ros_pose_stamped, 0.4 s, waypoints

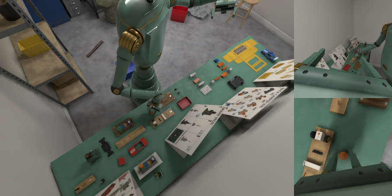R 306 -405 26, 4 -38 -93, -100 -6 -2, 35. L 438 248 520, 17 -98 -7, -93 -14 -34, 110. Base. Camera 398 -698 1092, -17 34 -93, 87 49 2
right_pose: {position: {x: 0.3063, y: -0.4051, z: 0.0256}, orientation: {x: 0.713, y: -0.675, z: 0.146, w: 0.125}}
right_gripper: {position: 0.0351}
left_pose: {position: {x: 0.4376, y: 0.2483, z: 0.5195}, orientation: {x: 0.469, y: -0.561, z: 0.592, w: 0.340}}
left_gripper: {position: 0.1100}
base: {forward: 0.0000, left: 0.0000, turn_left: 0.000}

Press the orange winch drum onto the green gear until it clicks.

right_pose: {position: {x: 0.3063, y: -0.4048, z: 0.0153}, orientation: {x: 0.710, y: -0.678, z: 0.147, w: 0.125}}
left_pose: {position: {x: 0.4372, y: 0.2479, z: 0.5198}, orientation: {x: 0.469, y: -0.561, z: 0.592, w: 0.339}}
base: {forward: 0.0000, left: 0.0005, turn_left: 0.000}
